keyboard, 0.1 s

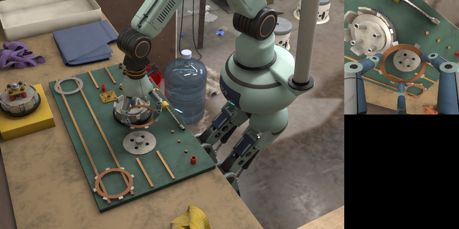R -105 817 918, 0 100 -1, 42 0 -91, 94, tips 0 -54 147, 48 27 147, -48 27 147. Base. Camera 940, 0 67 74, 100 0 0

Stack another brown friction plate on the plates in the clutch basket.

> a7 w21 x14
